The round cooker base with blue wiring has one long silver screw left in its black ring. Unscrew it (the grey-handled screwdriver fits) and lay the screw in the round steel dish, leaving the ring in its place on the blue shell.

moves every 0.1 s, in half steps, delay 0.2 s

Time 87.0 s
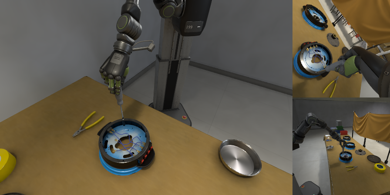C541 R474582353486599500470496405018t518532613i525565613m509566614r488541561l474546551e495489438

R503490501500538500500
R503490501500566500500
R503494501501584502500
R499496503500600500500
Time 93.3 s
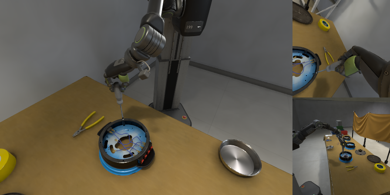C541 R473582354497599514400496507018t518532613i525565613m509566614r488541561l474546551e512504416

R503506501500384500500e471444559
R506506501500382500500
R506506501500382500500
R507506503500396500500
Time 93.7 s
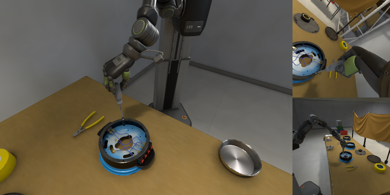C541 R473582353488599508422495437018t518532613i525565613m509566614r488541561l474546551e509491427

R504506502500412500500
R504502502500438500500
R503494501500470500500
R501490502501510502500
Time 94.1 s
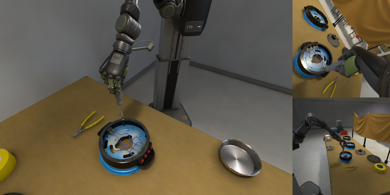C541 R474582353486599499477495403018t518532613i525565613m509566614r488541561l474546551e494489439

R503490501501546502500
R506492501500570500500e602470447
R503496501500586500500e592490444
R497496502500602500500
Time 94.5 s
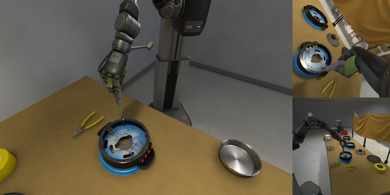C541 R473580354486599501466496406018t518532613i525565613m509566614r488541561l474546551e494489440

R498498504500610500500
R499498506498612501500
R502498506500612500500e535558435
R502498506500614500500
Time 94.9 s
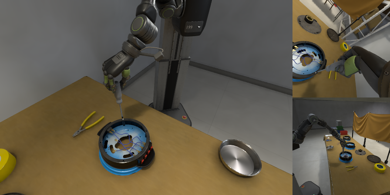C541 R473580354490599510414496449018t518532613i525565613m509566614r488541561l474546551e509490429

R505500504500594500500
R502500506500568500500
R500498504500540500500
R499496506500526500500
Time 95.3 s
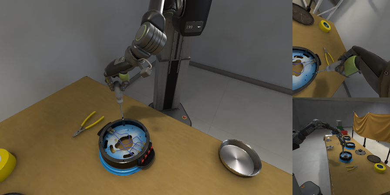C541 R473580354497599514401496511018t518532613i525565613m509566614r488541561l474546551e514502417

R500498504
R502498503500504500500
hold
hold
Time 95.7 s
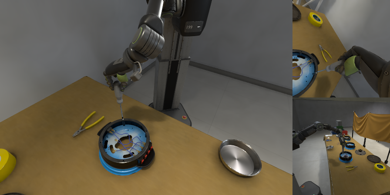C541 R473581355500599514405496532018t518532613i525565613m509566614r488541561l474546551e513509414

hold
R501498502
R501502502
R501508502
R501510502500496500500
R501510502500470500500
R500510500500440500500e504444528
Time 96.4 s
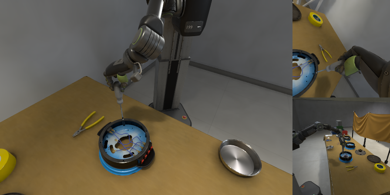C541 R473581355500599514405496532018t518532613i525565613m509566614r488541561l474546551e513509414

R500510500502414499500e502426544
R500510500502400499500
R503510501500390500500
R504510500500384500500
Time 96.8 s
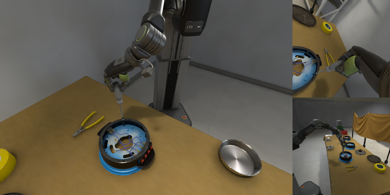C541 R473581354496599513400495507018t518532613i525565613m509566614r488541561l474546551e514500419

R506510501503380501500e460460556
R506510501503382501500e443478553
R507510503500394500500
R507510503500410500500
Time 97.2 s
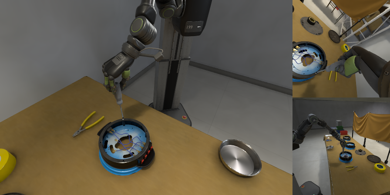C541 R473581353488599506429496430018t518532613i525565613m509566614r488541561l474546551e507489430

R504504502500440500500
R503498501
R500494500502514499500
R503494501501550502500
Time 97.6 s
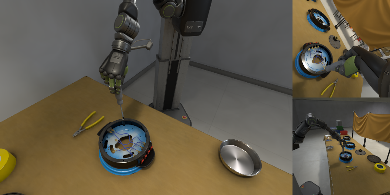C541 R474581353486599498481495402018t518532613i525565613m509566614r488541561l474546551e490491442

R506492501501574502500e612468441
R504494502498590501500
R499496503498604501500
R495498503498612501500
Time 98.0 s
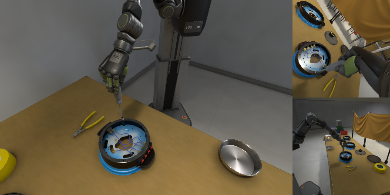C541 R473580353486599503457496410018t518532613i525565613m509566614r488541561l474546551e501487436

R498500504500614500500
R500500504500612500500e529562437
R504498507500610500500
R504498507500588500500
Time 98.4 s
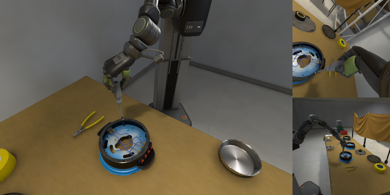C541 R473580354491599511408495461018t518532613i525565613m509566614r488541561l474546551e512492425

R502500506501564497500
R499500506502538499500
R499498506500524500500
hold
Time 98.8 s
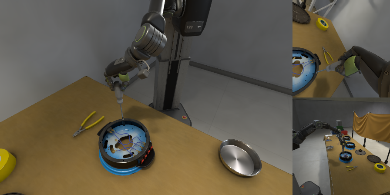C541 R474580354499599514402496522018t518532613i525565613m509566614r488541561l474546551e514505415

R502496503
hold
hold
hold
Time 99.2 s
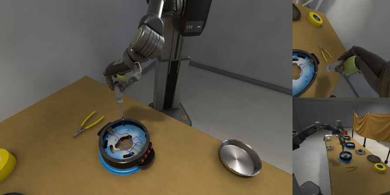C541 R474580355501599514405496532018t518532613i525565613m509566614r488541561l474546551e514509414

R501500502
R502502503
R502506503
R502510503500496500500
R501510502500470500500
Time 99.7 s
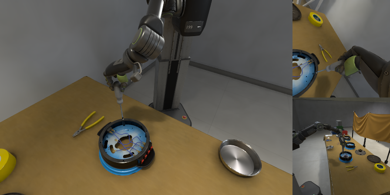C541 R473581355500599514405496532018t518532613i525565613m509566614r488541561l474546551e514509414

R500510500500440500500e505444527
R500510500502414499500e503428543
R500510500502400499500
R502510499500390500500
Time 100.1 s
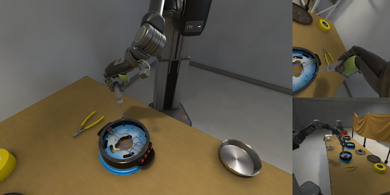C541 R473581354497599513401495514018t518532613i525565613m509566614r488541561l474546551e514504416

R504510500500384500500
R506510501503382501500e462460555
R508510502503382501500e445476551
R507510503500394500500e422496552
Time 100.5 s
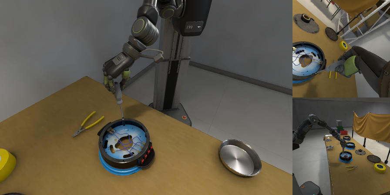C541 R473581354488599507422495438018t518532613i525565613m509566614r488541561l474546551e510491427

R504510502500412500500e387522560
R501504502500440500500e397534554
R503498501
R501494502502512499500
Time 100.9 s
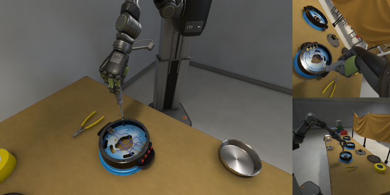C541 R474581353486599499477495403018t518532613i525565613m509566614r488541561l474546551e495489439

R503494501501550502500e588466456
R503492501501574502500
R504494502499592503500e602490440
R499496503498604501500
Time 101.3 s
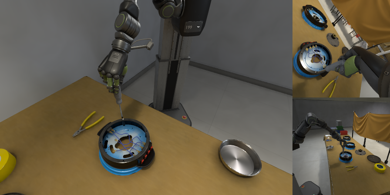C541 R473580354486599501464496407018t518532613i525565613m509566614r488541561l474546551e494489440

R498500504498610501500e560532441
R498500504499614498500
R500498504499612498500
R503498505500610500500e517576437
